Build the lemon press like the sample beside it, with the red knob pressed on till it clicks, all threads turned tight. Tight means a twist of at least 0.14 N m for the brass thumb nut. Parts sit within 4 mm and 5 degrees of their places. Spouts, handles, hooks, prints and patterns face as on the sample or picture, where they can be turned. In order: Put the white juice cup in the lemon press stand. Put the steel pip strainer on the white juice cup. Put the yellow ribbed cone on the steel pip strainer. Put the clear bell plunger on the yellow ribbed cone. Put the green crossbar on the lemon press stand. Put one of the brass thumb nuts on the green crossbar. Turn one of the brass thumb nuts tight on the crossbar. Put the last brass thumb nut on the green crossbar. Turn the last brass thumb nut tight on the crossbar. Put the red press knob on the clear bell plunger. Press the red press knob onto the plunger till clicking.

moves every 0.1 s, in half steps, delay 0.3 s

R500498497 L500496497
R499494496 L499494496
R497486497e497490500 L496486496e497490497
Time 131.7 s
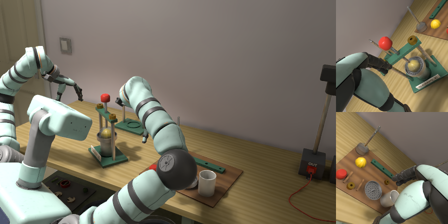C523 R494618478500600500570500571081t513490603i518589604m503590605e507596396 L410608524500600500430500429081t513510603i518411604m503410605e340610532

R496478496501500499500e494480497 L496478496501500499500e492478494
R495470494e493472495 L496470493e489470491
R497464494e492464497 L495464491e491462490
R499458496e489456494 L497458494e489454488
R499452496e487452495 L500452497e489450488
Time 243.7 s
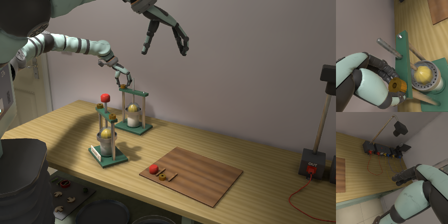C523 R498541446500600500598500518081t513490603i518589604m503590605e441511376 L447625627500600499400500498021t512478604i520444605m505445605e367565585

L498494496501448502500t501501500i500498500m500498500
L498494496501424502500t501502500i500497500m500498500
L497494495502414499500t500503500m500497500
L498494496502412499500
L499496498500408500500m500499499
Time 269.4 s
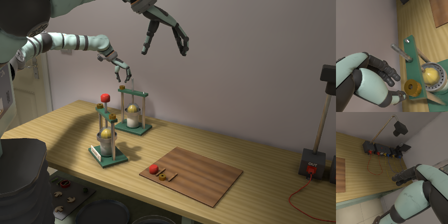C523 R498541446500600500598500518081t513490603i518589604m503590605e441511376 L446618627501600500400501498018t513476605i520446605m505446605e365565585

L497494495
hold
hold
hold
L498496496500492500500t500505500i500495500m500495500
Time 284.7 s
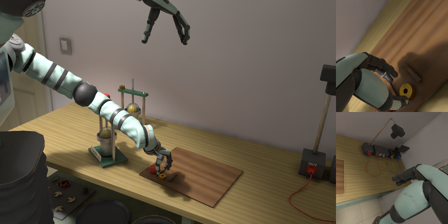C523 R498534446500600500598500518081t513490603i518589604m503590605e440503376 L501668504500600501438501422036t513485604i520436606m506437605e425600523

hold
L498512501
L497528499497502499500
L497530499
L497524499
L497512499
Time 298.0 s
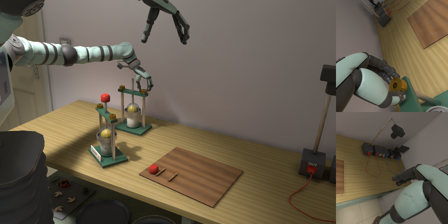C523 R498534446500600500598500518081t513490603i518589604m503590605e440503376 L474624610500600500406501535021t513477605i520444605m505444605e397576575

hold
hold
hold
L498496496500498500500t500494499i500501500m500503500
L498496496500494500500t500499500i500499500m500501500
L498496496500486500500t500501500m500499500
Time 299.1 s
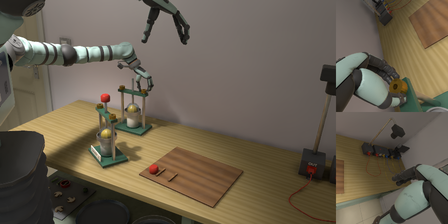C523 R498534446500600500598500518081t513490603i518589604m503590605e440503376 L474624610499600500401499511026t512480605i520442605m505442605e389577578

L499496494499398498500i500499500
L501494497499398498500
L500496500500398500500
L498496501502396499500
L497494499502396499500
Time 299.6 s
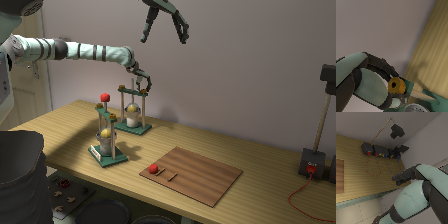C523 R498534446500600500598500518081t513490603i518589604m503590605e440503376 L474624609500600499433499426030t513482605i520440605m505439605e385572581

L499494498501396502500
L498496496499398503500
L497496495501406502500
L496496493501442502500
L495496491499478503500
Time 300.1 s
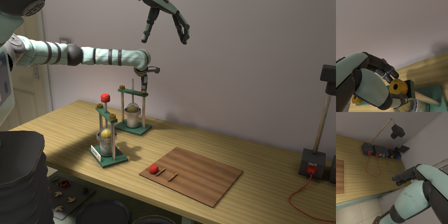C523 R498534446500600500598500518081t513490603i518589604m503590605e440503376 L474624610501600499524499403030t513482605i520439605m505439605e406576570

hold
hold
L495498498
hold
L498496496500502500500t500494500i500505500m500505500
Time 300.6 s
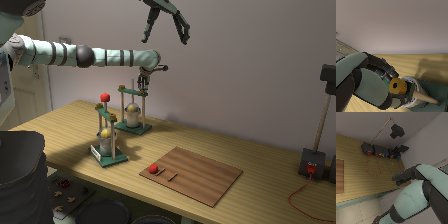C523 R498534446500600500598500518081t513490603i518589604m503590605e440503376 L474623610500600500548500412030t513482605i520439605m505439605e415574563

L499498498502504499500
L497498499502510499500i500505500m500505500
L495498498500522500500t500496499i499500500m500500499
L495498498500546500500t500492498i499501500m500502499e453500539
L496498500500574500500t501488497i499503499m500504498
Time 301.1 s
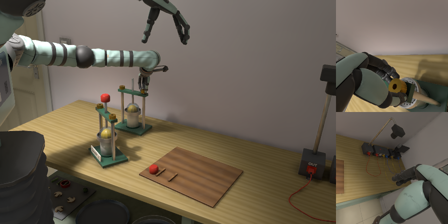C523 R498534446500600500598500518081t513490603i518589604m503590605e440503376 L474624610500600500546500411023t513479605i520444605m505443606e414575563

L495498498498594501500
L496498500500600500500
L496498500499602498500t499490497
L496496500499602498500
L497496499500602500500
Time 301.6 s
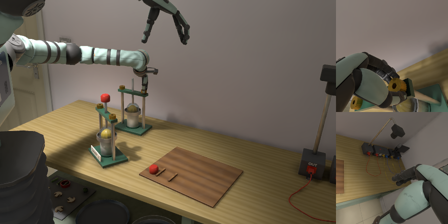C523 R498534446500600500598500518081t513490603i518589604m503590605e440503376 L474624610500600500476500403021t514477605i520444605m505444605e394574577

L497498499500602500500t498491498
L498496501499600498500
L498496501499600498500
L498496501500602500500
L499496503500600500500
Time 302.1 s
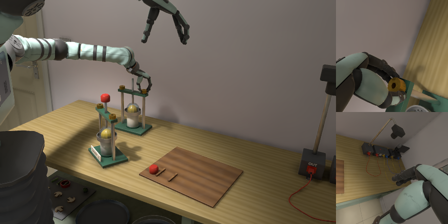C523 R498534446500600500598500518081t513490603i518589604m503590605e440503376 L474624610499600500407499464021t513477604i520443605m505443605e382573581

L500496500499578498500
L500496496499538498500
L498496496
L496496497500502500500
hold
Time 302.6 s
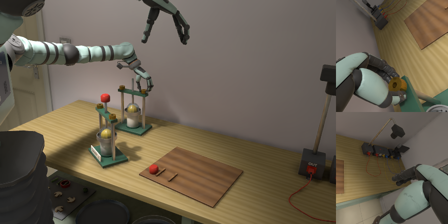C523 R498534446500600500598500518081t513490603i518589604m503590605e440503376 L474624610500600500407500536021t514477605i520443605m505443605e397575575

hold
L498496496500498500500t499496499i500502499m500502499
L498496496500494500500t501500500i500499500m500501500
L498496496500486500500t500501500m500499500
L498494496500472500500t500501500i500498500m500498500
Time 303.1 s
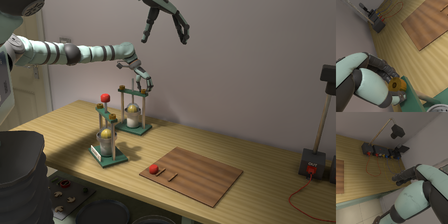C523 R498534446500600500598500518081t513490603i518589604m503590605e440503376 L474624610500600500407500536022t513477605i520443605m505443605e398575575

L497494499502442499500t500502500i500497500m500497500
L496494497502414499500t500502500i500497500m500497500
L496494493499402498500t500502500m500499500
L498496492499400498500t500503500
L502496495499398498500t500502500
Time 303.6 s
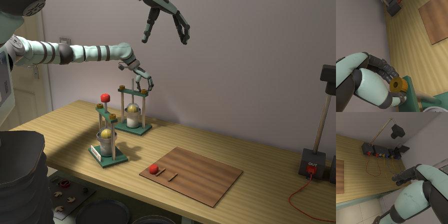C523 R498534447500600500598500518081t513490603i518589604m503590605e440503376 L474624610499600501400499493028t513480605i520440605m505440605e385574580

L501496497499398498500
L502496499501398497500
L500496500502396499500m500499500
L497494499500396500500
L496494497501398502500
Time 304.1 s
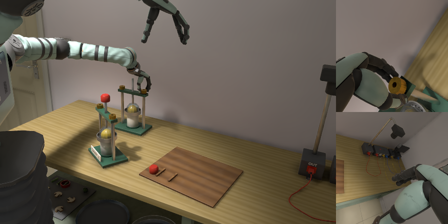C523 R498534446500600500598500518081t513490603i518589604m503590605e440503376 L474624610500600500448500415030t513482605i520439605m505440605e388572580

L498496496501398502500
L498496496501404502500
L496496493501440502500
hold
hold
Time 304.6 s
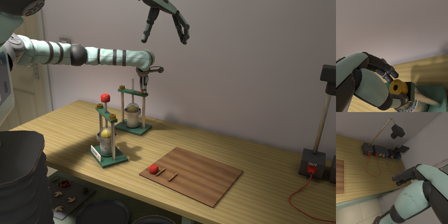C523 R498534446500600500598500518081t513490603i518589604m503590605e440503376 L474624611501600500540500408031t513483605i520439605m505439605e411574566

L494498497498500501500
hold
hold
hold
hold
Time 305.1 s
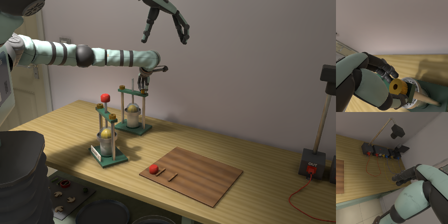C523 R498534446500600500598500518081t513490603i518589604m503590605e440503376 L474624610500600500548500412031t513483605i520439605m505439605e415574563

hold
L497494495
hold
hold
hold
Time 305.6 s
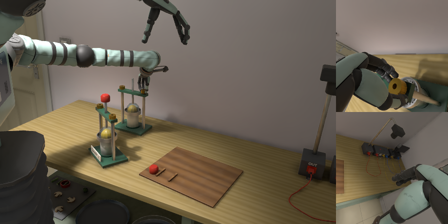C523 R498534446500600500598500518081t513490603i518589604m503590605e440503376 L474624610500600500548500412031t513483605i520439605m505439605e415574563

L498496496
Lt500494500i500505500m500505500
L496496497502502499500
L497496499502510499500t500494500i500505500
L496496497500522500500t500498499i499500500m500499500e477498521
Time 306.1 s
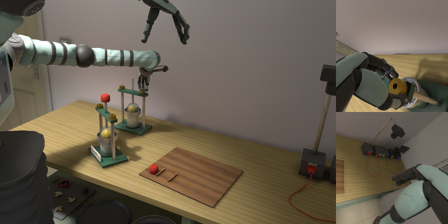C523 R498534446500600500598500518081t513490603i518589604m503590605e440503376 L474624610500600500548500412029t513482605i520440605m505440605e415574563

L495496498500544500500t500494498i500501499m500501499
L496498500500574500500t500490497i499503499m500504498
L496496500500594500500t500490497i500504499
L496496500500600500500t500490497m500504499
L497496499500602500500
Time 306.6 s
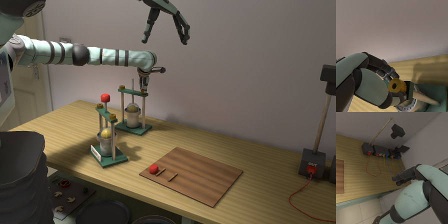C523 R498534446500600500598500518081t513490603i518589604m503590605e440503376 L475624610500600501514501401022t513478604i520444605m505443604e404574572

L497496499500602500500t500490498
L497496499497602499500t500491498
L497496499497602499500
L498496501502602499500
L498496501502600499500
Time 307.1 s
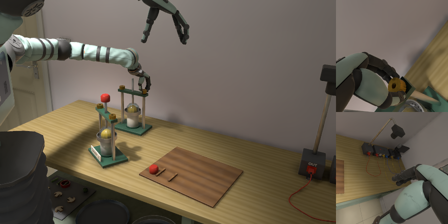C523 R498534446500600500598500518081t513490603i518589604m503590605e440503376 L474625609499600500427499431021t513477604i520444605m505443605e384571581

L498494501500600500500
L499494503499602498500
L501496497499580498500
L501496493499538498500t498492498i499505499
L500496496
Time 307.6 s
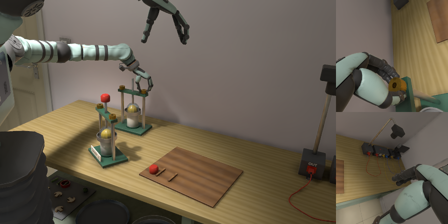C523 R498534446500600500598500518081t513490603i518589604m503590605e440503376 L474624610499600501402499520021t514477604i521443605m505443605e391576578

L498496496500502500500
hold
Lt499492498i499503499m500502499
Lt500496500i499502500m500501500
L500496496500496500500t501500500i501500500m500501500
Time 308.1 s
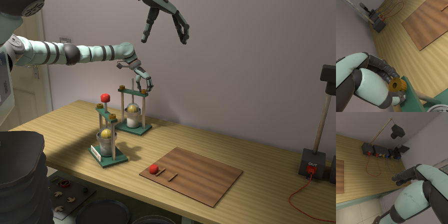C523 R498534446500600500598500518081t513490603i518589604m503590605e440503376 L474624610500600500407500536021t513477604i520444605m505443604e397575575

L498494496500490500500t500501500i500499500m500499500
L498496496500480500500t500501500i500498500m500498500
L498494496500458500500t500501500i500497500m500497500
L496494497502426499500t500501500
L495496496501406497500
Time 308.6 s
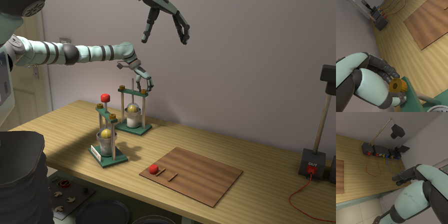C523 R498534446500600500598500518081t513490603i518589604m503590605e440503376 L474624610500600500404500529025t513480605i520443605m505443605e394576576

L496496493499402498500
L499496494499400498500t500501500
L503496496499398498500i500499500m500499500e522486495
L502496499499398498500t500501500
L500494500502396499500t500501500
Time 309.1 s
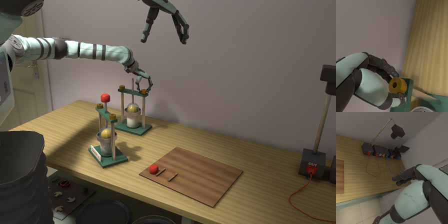C523 R498534446500600500598500518081t513490603i518589604m503590605e440503376 L474624610499600500410499457028t513481605i521440605m505440605e382571582

L499494498502396499500
L498494496500398500500i499500500
L496496497500398500500
L496496497501396502500
L497496495501420502500
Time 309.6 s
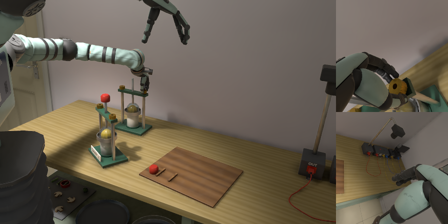C523 R498534446500600500598500518081t513490603i518589604m503590605e440503376 L474624610501600500485500401030t513482605i521439605m505439605e394571578

L498496492499462503500
hold
hold
hold
hold
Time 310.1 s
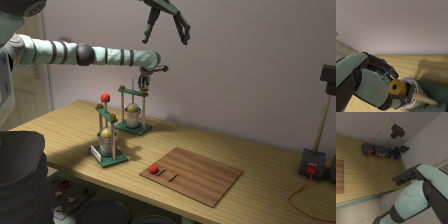C523 R498534446500600500598500518081t513490603i518589604m503590605e440503376 L475624610500600500548500412030t513482605i520439605m505439605e415572563

hold
L495496496
hold
hold
L496496497
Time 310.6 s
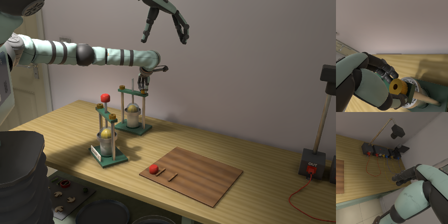C523 R498534446500600500598500518081t513490603i518589604m503590605e440503376 L474624610500600500548500412030t513482605i520439605m505439605e415573563

hold
Lt500497500i500502500m500502500
L496496497502502499500t500494500i500504500m500504500
L496494497502506499500i500504500
L496496497500516500500t500500499i500504500m500504500
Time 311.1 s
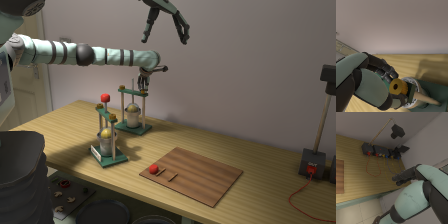C523 R498534446500600500598500518081t513490603i518589604m503590605e440503376 L474624610500600500548500412030t513482605i520439605m505439605e415573564

L496498497500532500500t500495499i500499500m500499500
L497498499500560500500t500492498i500501499m500501499e440498544
L497498499500586500500t501488497i500503499m500502499
L495496498500598500500m500503499
L495496498500602500500m500503499
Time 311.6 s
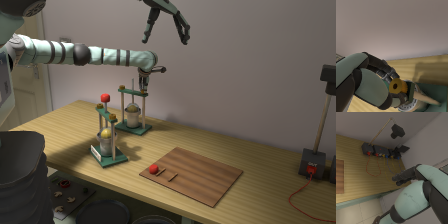C523 R498534446500600500598500518081t513490603i518589604m503590605e440503376 L474624610500600501523501403024t513479604i520443605m505443605e406573570

L496496500498602501500i499504499
L497496499498602501500t499491498m500504499
L497496499499602498500
L497496499499600498500
L497496499499600498500
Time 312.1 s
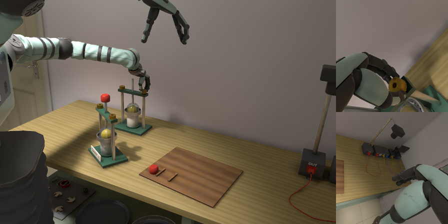C523 R498534446500600500598500518081t513490603i518589604m503590605e440503376 L474625610499600500434499425021t514477604i520443605m505443604e386570581

L497496499499600498500
L498494501500602500500
L498496501500594500500
L498496496499560498500
L499496494499522498500
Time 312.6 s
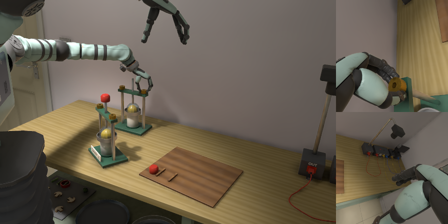C523 R498534446500600500598500518081t513490603i518589604m503590605e440503376 L474624610499600501401499511021t514476604i520442605m505443605e388574579

Lt498494499
Lt498492498
Lt499493498m500503499
Lt499495499i500503500
Lt500495499m500503499
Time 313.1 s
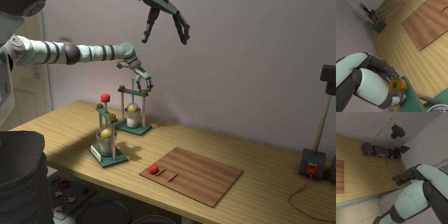C523 R498534446500600500598500518081t513490603i518589604m503590605e440503376 L474624610500600500407500537021t513477604i520443605m505443605e397575575

L500496496
Lm500502499
hold
hold
hold
L498496496500498500500t500497500i500501500m500501500
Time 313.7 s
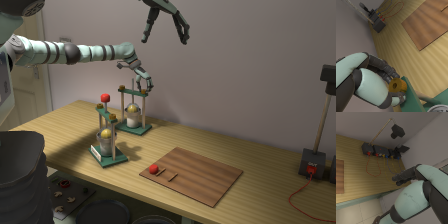C523 R498534446500600500598500518081t513490603i518589604m503590605e440503376 L474624610500600500407500536022t512478604i520443605m505443604e397575575

L498494496500494500500t500499500i500499500m500500501
L498494496502486499500t500501500m500499500
L498496496502472499500t500501500i500498500m500498500
L497494499500442500500t500502500i500498500m500497500
L498494496500414500500i500497500m500498500e440472528
L496496493499402498500t500502500
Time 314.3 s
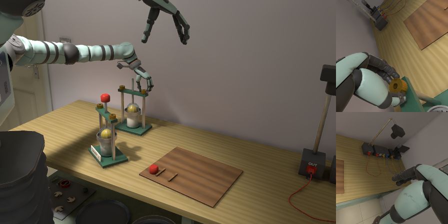C523 R498534446500600500598500518081t513490603i518589604m503590605e440503376 L474624610500600501404500528024t512480605i520443605m505443605e392575577

L496496493498400496500
L500496496499400498500m500499500
L501496497499398498500t501501500
L502494499501396497500
L500494500502396499500
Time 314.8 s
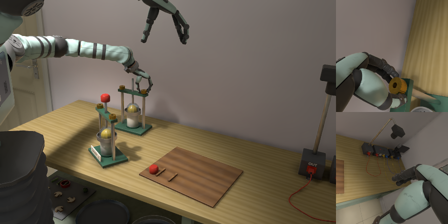C523 R498534446500600500598500518081t513490603i518589604m503590605e440503376 L474624610499600500414499448029t512482605i520439605m506440605e384568582

L499496498501398502500
L496496497501396502500
L496494497501396502500
L498494496500404500500
L498496492500442500500
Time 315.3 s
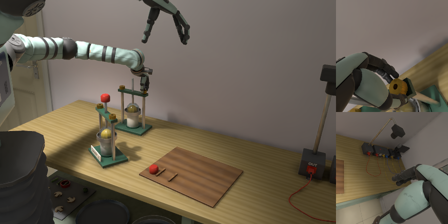C523 R498534446500600500598500518081t513490603i518589604m503590605e440503376 L474624610501600500494500400030t513482605i520439605m506440605e401571574

L495498491499480503500
hold
hold
L495496496500500500500
hold
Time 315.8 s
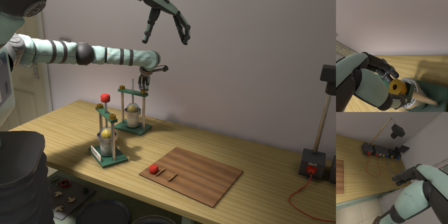C523 R498534446500600500598500518081t513490603i518589604m503590605e440503376 L475624610500600500548500412031t513483605i520439605m506440605e414572564

L498498496t500494500i500505500m500504500
L498498496500502500500
L496496497500510500500t500494500i500505500m500504500
L496496497500522500500t500498499i499501500m500499500
L495498498500546500500t500494498i499502499m500501499e455496538
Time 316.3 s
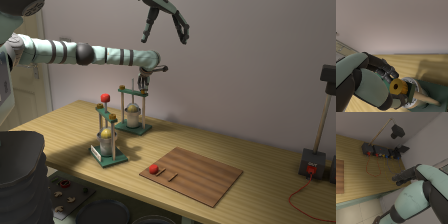C523 R498534446500600500598500518081t513490603i518589604m503590605e440503376 L474624610500600500548500412026t513480605i520442605m506441605e415572564

L495498498500574500500t501490497i499504498m500504498
L495498498500594500500
L496498500499600498500t500490498i500505499
L497496499499602498500
L497496499500602500500
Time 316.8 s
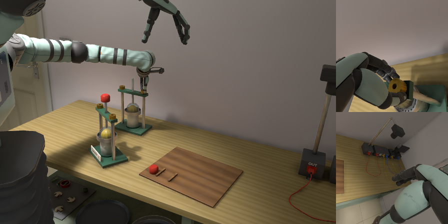C523 R498534446500600500598500518081t513490603i518589604m503590605e440503376 L474625610500600500505500400022t513478604i520444605m506443604e399571575

L497496499500602500500
L497496499500600500500
L497496499499600498500
L497496499499600498500
L498496501500600500500
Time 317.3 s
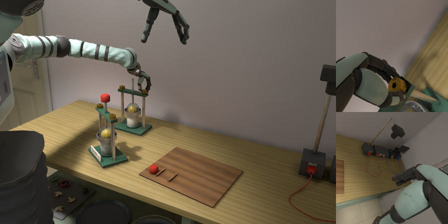C523 R498534446500600500598500518081t513490603i518589604m503590605e440503376 L474625610499600500421499439021t513477604i521444605m506443604e383568582

L499496503500600500500
L499496498499580498500
L499498494499540498500
hold
L498496496
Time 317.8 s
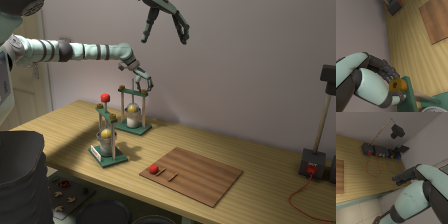C523 R498534446500600500598500518081t513490603i518589604m503590605e440503376 L474625610499600501404499527021t514477604i521443605m506443604e395574576

hold
hold
L498496496500498500500t499495499i499502500m500502500
L498496496500494500500t501500500i500499500m500501500
L498496496500486500500t500501500m500499500
